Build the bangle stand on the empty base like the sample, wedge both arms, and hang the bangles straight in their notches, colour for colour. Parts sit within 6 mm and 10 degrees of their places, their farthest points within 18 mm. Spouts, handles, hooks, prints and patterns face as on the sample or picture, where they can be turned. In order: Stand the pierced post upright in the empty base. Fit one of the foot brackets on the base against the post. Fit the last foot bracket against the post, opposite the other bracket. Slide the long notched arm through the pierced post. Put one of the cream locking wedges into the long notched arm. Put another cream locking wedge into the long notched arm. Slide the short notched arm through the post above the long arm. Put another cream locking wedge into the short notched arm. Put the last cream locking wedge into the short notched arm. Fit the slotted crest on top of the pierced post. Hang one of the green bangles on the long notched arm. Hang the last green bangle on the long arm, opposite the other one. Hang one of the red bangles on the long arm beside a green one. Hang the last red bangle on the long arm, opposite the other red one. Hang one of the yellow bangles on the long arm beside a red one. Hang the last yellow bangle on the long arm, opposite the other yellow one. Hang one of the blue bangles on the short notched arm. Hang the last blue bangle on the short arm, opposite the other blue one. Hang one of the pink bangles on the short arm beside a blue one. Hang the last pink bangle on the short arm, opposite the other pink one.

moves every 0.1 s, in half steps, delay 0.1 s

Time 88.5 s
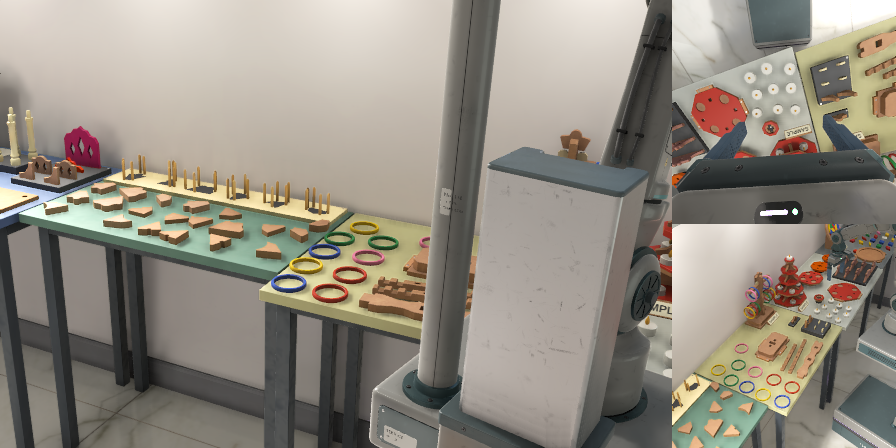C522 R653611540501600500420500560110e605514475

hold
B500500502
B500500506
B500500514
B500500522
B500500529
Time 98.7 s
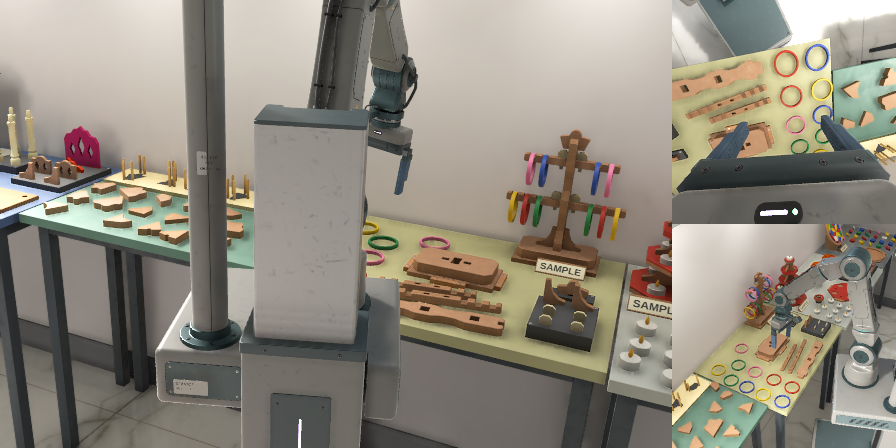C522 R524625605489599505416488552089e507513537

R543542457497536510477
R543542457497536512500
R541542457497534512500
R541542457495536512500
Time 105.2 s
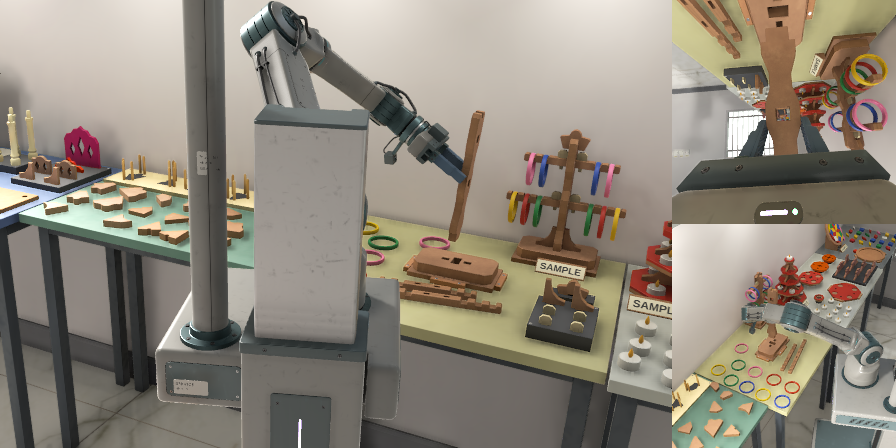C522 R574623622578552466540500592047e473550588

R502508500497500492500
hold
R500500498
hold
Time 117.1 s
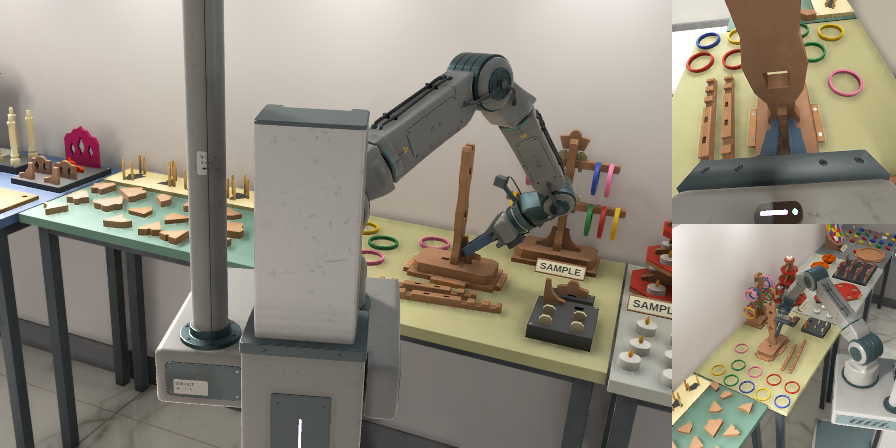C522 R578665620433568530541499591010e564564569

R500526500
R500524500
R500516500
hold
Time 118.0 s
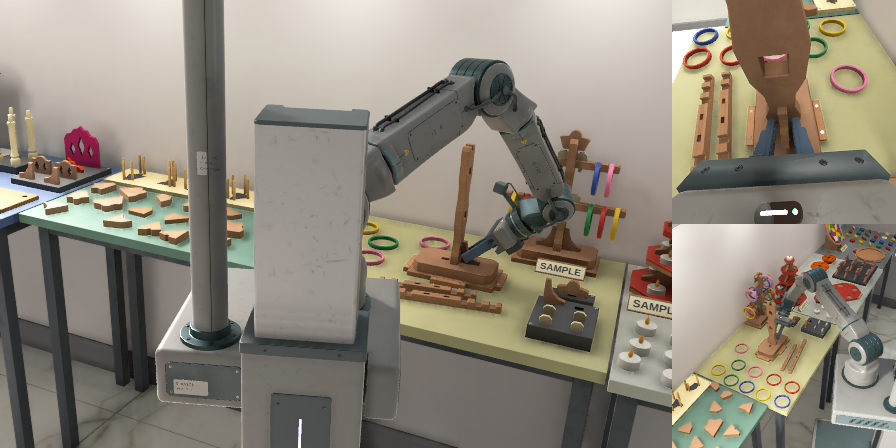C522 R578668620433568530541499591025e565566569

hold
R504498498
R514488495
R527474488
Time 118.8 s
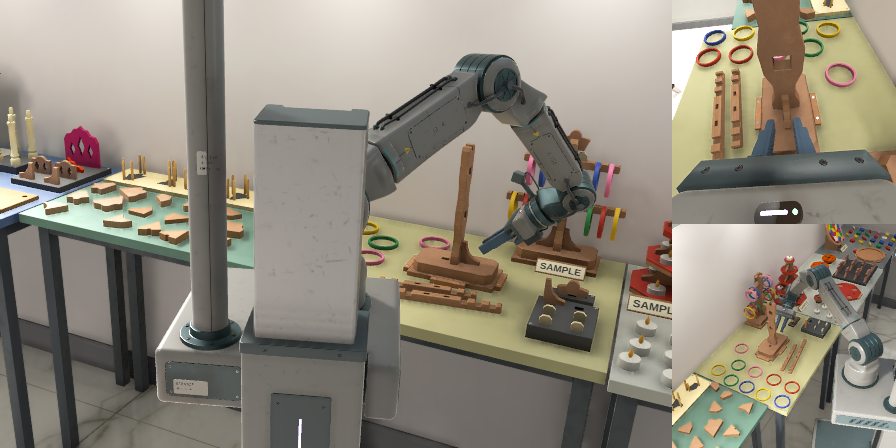C522 R588660614434569530541499591025e566563565

R560490414
R562490414
R562486414
R560482416
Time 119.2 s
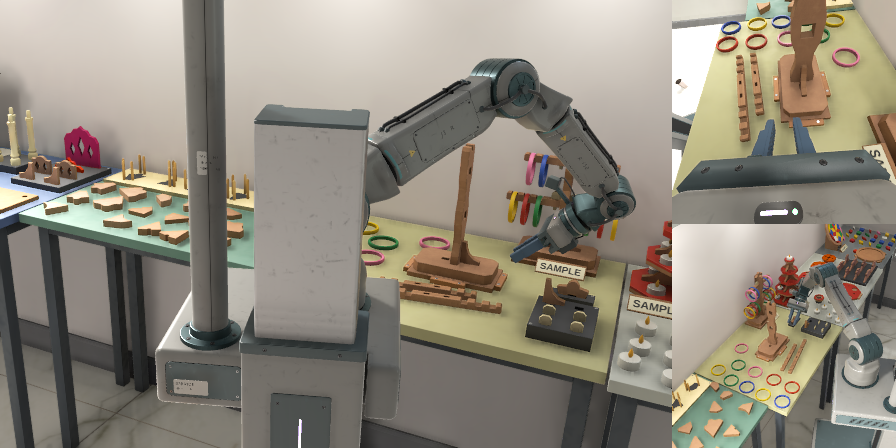C522 R601658596434569530541499591025e572564557

R558480422
R551486429
R534502448
R514516469
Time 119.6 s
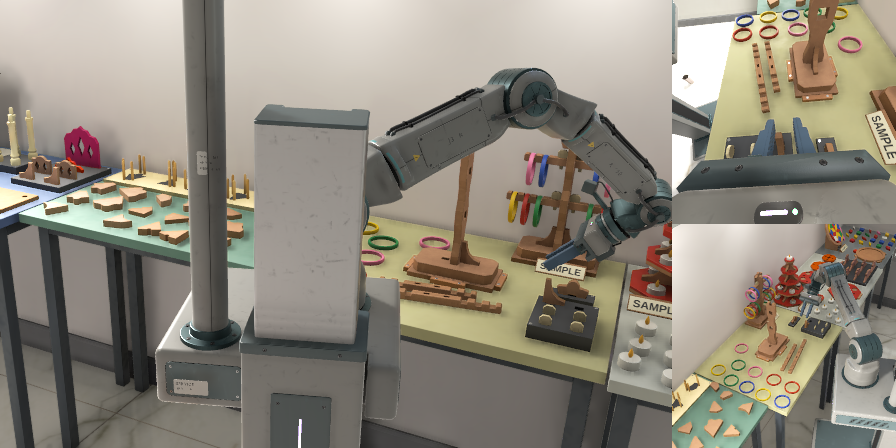C522 R612654580434569530541499591025e578566548

hold
R500506498
R500500500
hold
R500502500
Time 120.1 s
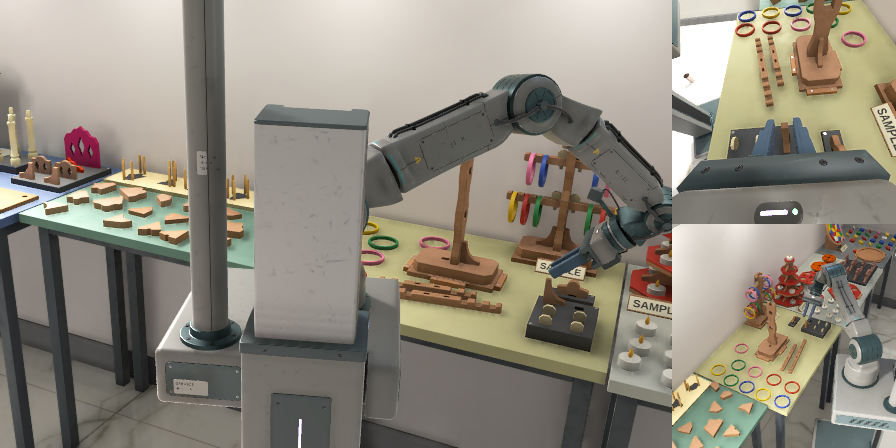C522 R613656577434569530541500591025e579568546

R500518500
R500538500
R500550500
R500550500
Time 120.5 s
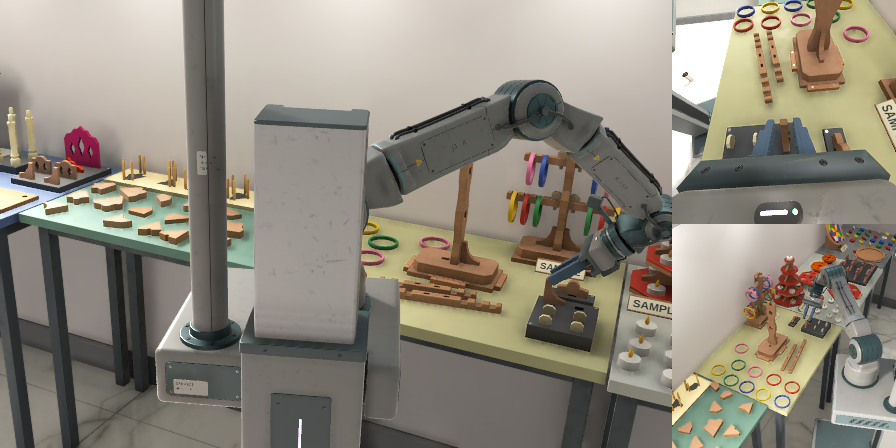C522 R613662577434569530541500591025e580571547

R500540500
R500528500
R500514500
R500504500
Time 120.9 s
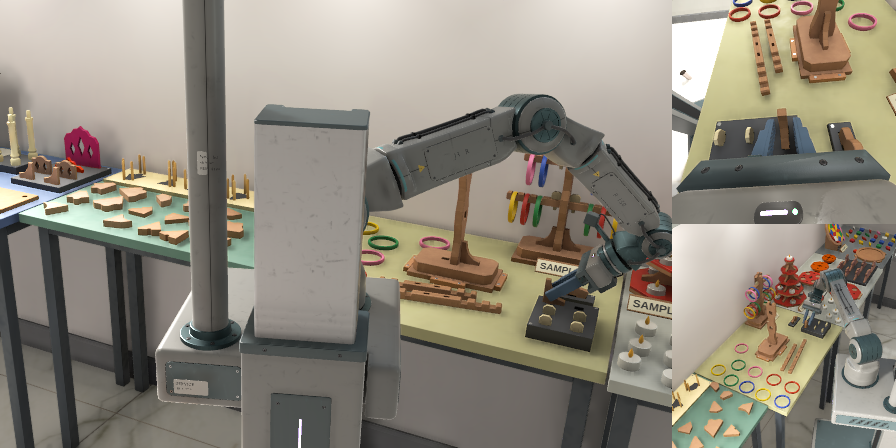C522 R613669577434569530540500591025e582576547

hold
R498500500500500500475
hold
hold
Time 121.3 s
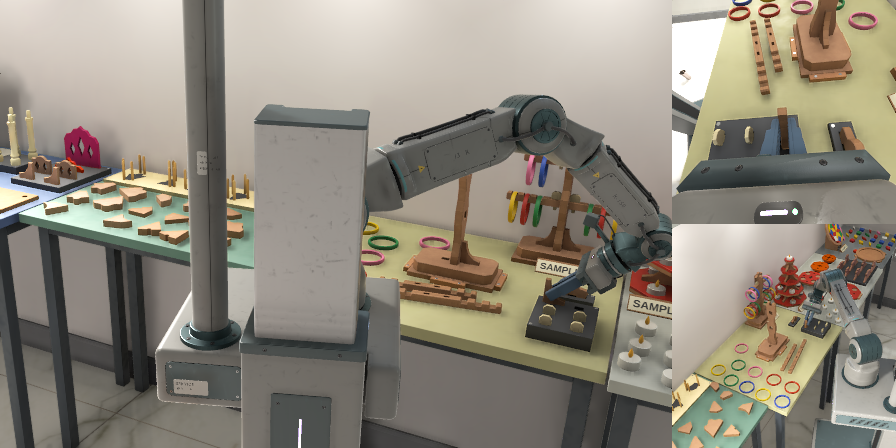C522 R613670577434569530541500591010e583577547

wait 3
R500482500
R500464500
R500456500504496496500
R498460500507490490500
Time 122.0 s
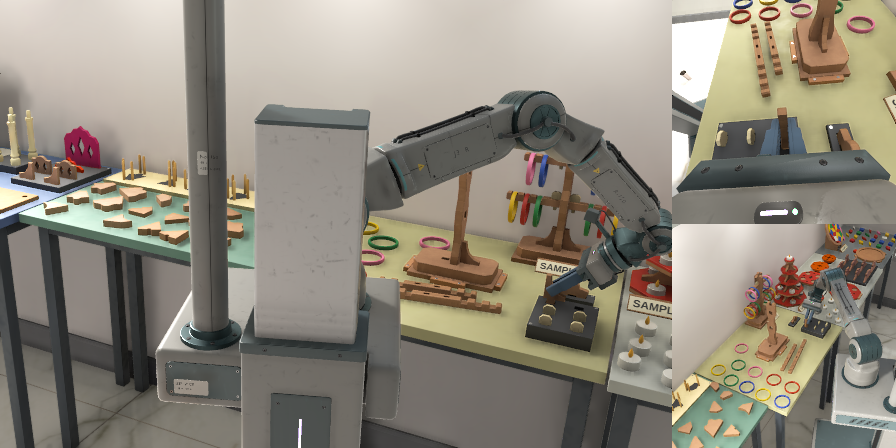C522 R613666577434569530541499591010e582574547

R498468502509484483500
R498478504512478477500
R494486506514474475500
R492488505514474475500
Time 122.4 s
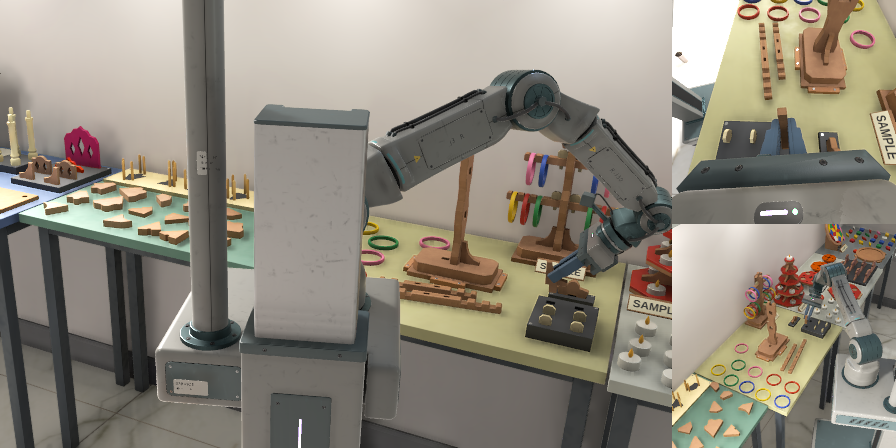C522 R613659578439574528530489595010e578566547

R489486509512472475500
R487488509510472475500
R485490511510472475500
R483490509510472475500
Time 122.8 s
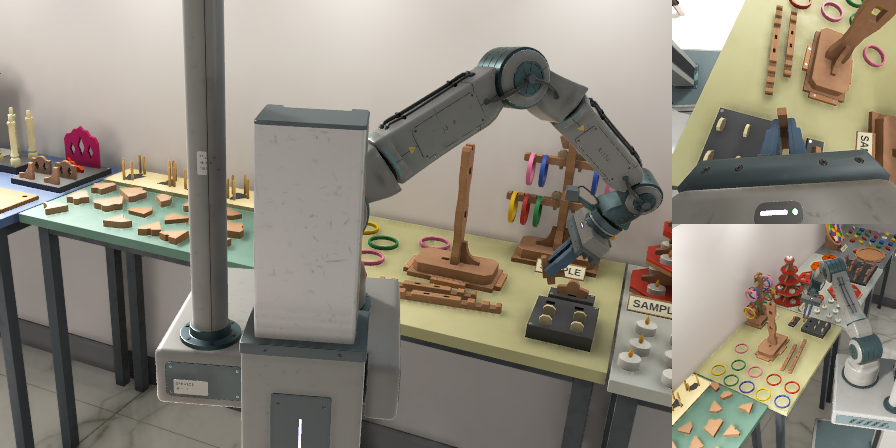C522 R611657580448582523507477597010e572557548

R479492511510470477500
R477494510508470476500
R475494512506468476500
R473492512506468476500
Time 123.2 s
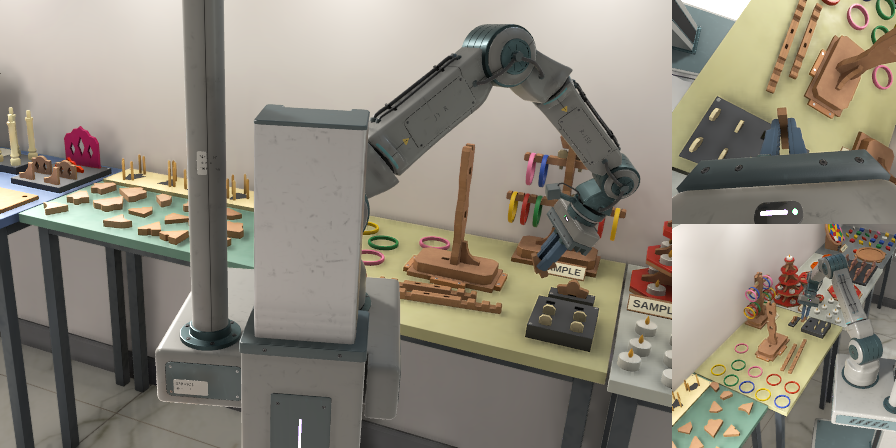C522 R607655582459589519482471594010e565548549

R471494512506468478500
R469496512504468478500
R467496512502468478500
R465496512502468478500
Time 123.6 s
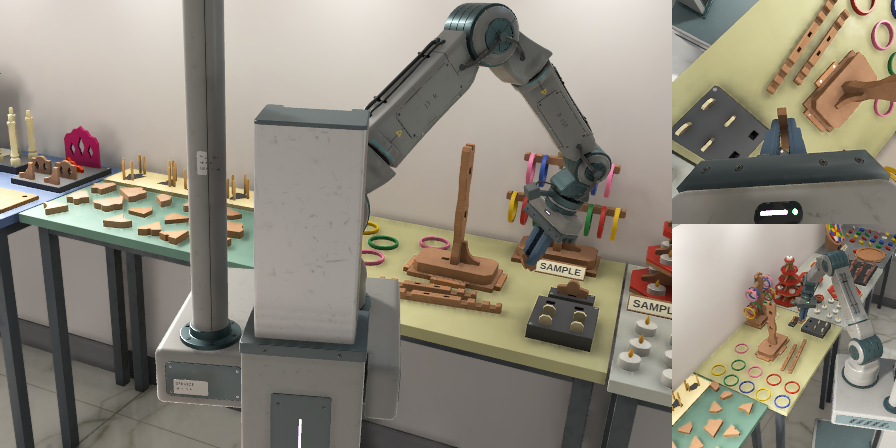C522 R601654584470594514456473586010e558540550

R465496510501466480500
R463498509499466480500
R461498511497466480500
R459498511497466482500
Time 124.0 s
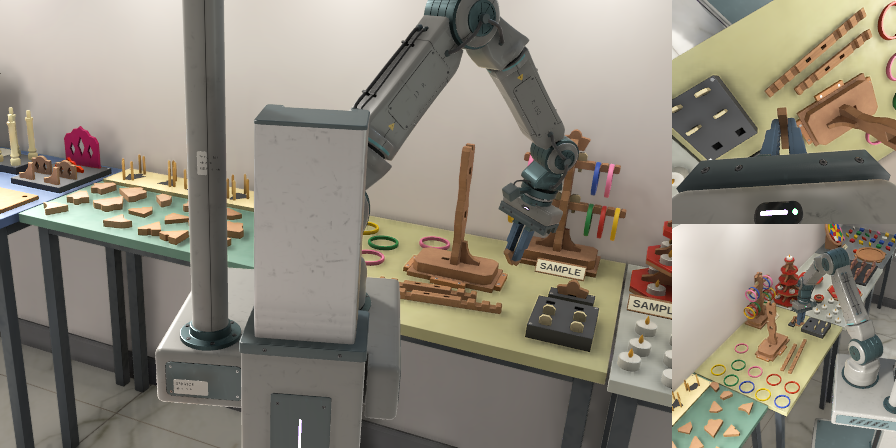C522 R593653587482598509433481572010e549534551

R459498511497466482500
R457498509495466482500
R457498511493466481500
R457500511493466483500
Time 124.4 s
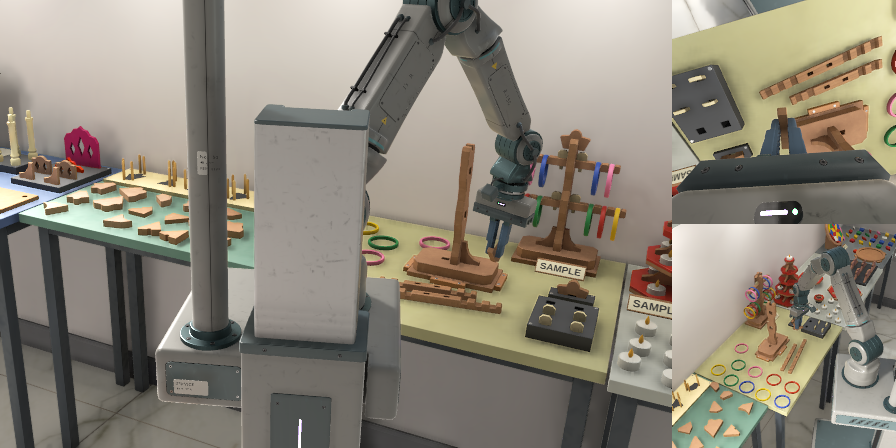C522 R585653589495600504415493553010e540529552

R457500511493466483500
R457500511491466483500
R459498513489466485500
R461500513489466485500
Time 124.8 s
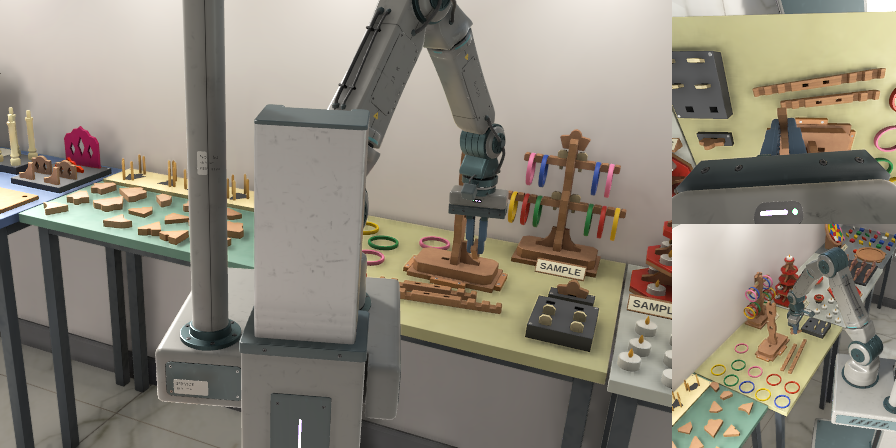C522 R576653592507600499405507530010e531526555

R461502515489466485500
R461502515487466485500
R465500518485466485500
R467502518485466487500
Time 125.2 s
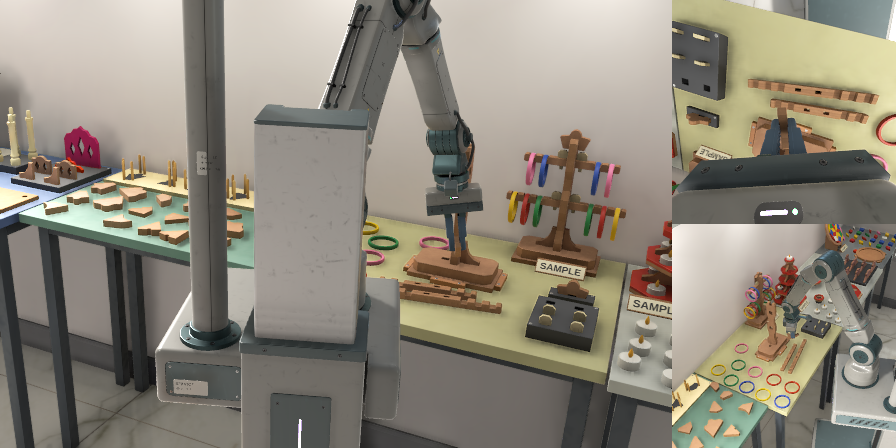C522 R567653595519598494402519504010e521525560

R469502520485468487500
R472502524483468487500
R476502528481468489500
R482504529481468489500
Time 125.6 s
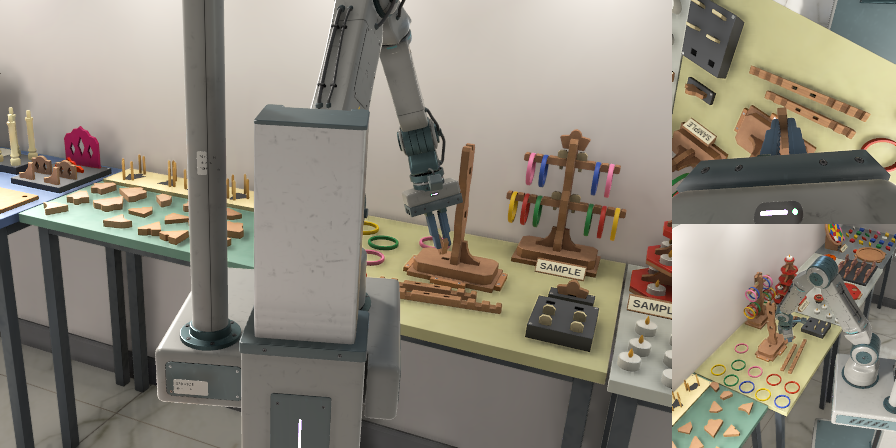C522 R560654599531594488406528478010e511526566

R486506531481468489500
R488506533479468488500
R493506538477468490500
R499506540477470490500
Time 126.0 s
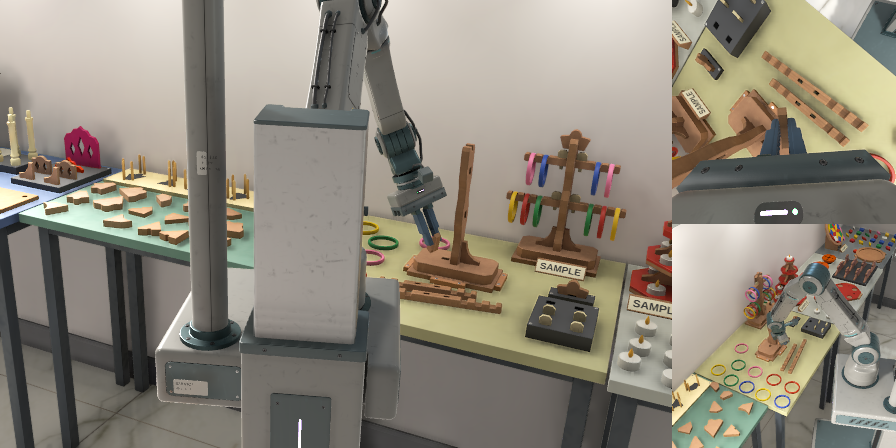C522 R557655606542589483417530453010e505530573

R505508540477470490500
R509510543477470490500e481536541
R513510543476472492500
R519510541474472492500
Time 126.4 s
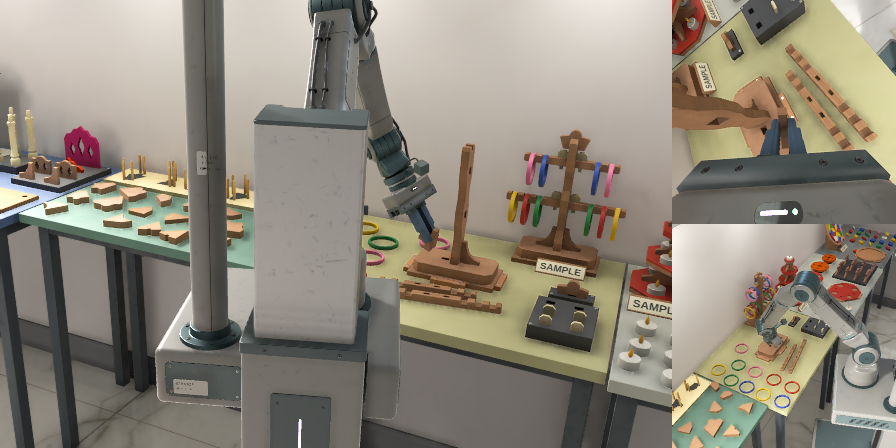C522 R558656614552583478432525431010e501537581

R525512538472474492500
R528514536472474492500
R528514530474476494500
R529512520476478494500
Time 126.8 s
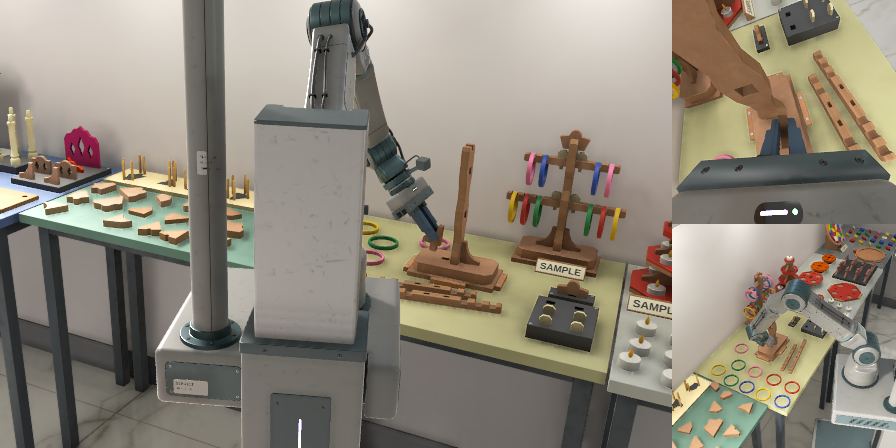C522 R562659623561575473448513416010e501546589

R523510510482484495500
R516508505488490497500
R508504503492494497500
hold
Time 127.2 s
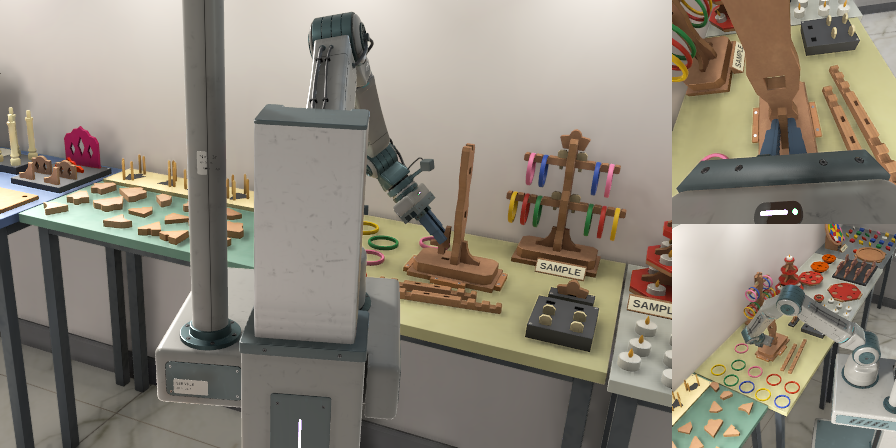C522 R567661626567569471459502409010e502552594

R500500500500500500500
hold
hold
R506506496
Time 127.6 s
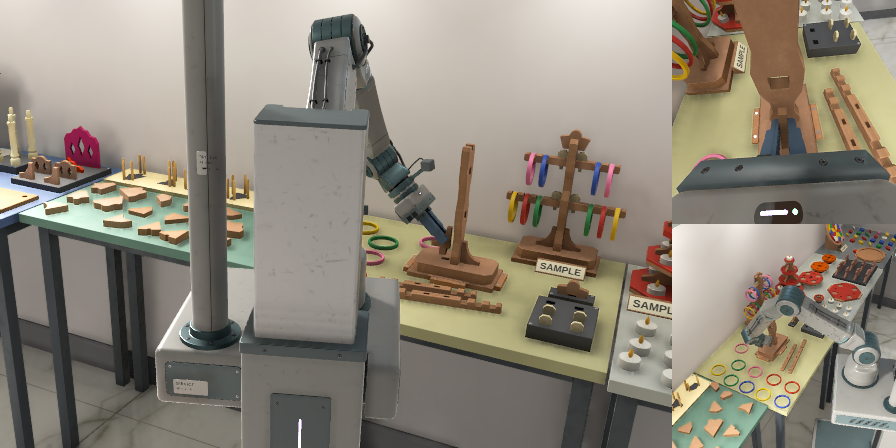C522 R567661626567568471460501409010e502553594

R513512493
R510514495
R504512498
R500514500
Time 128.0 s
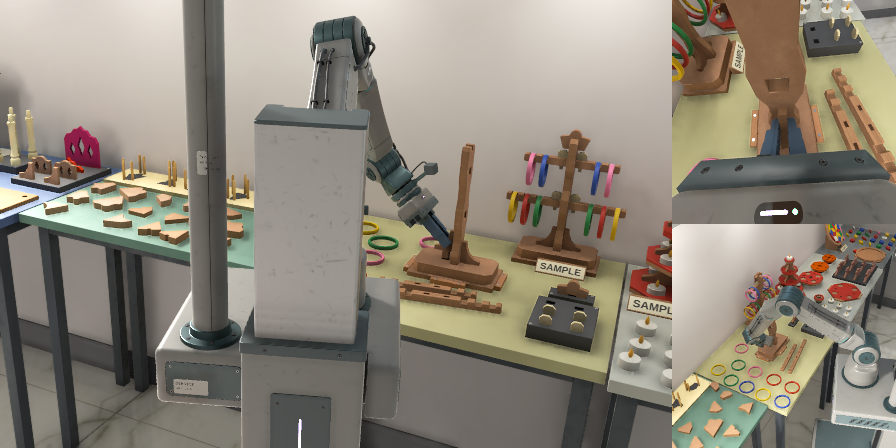C522 R569663625567568471459501409010e503554595

R500516500
R500520500
R500524500
R500526500
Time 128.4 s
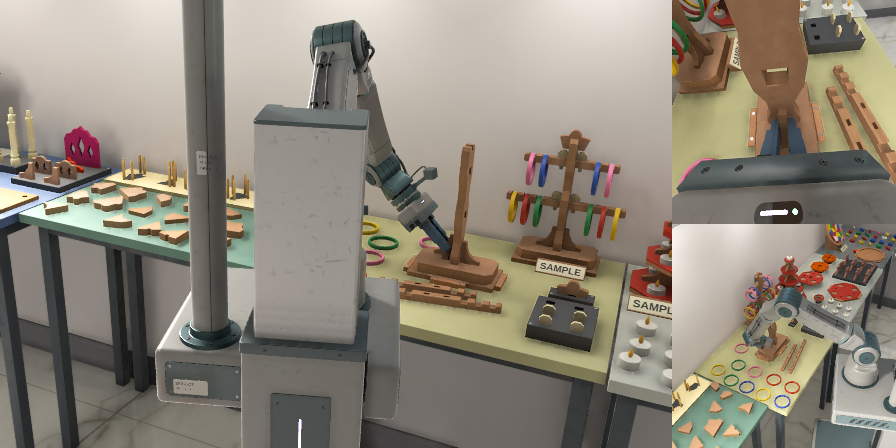C522 R569666625567568471459501409010e503556596

R500522500
R500518500
hold
hold
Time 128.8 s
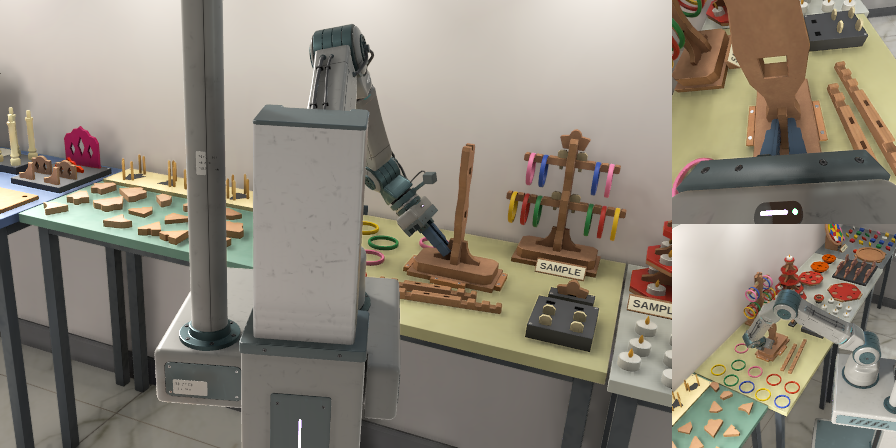C522 R569668625568568471459501409010e503558597

R500510500
R500502500500500502515
R500500500
hold
hold
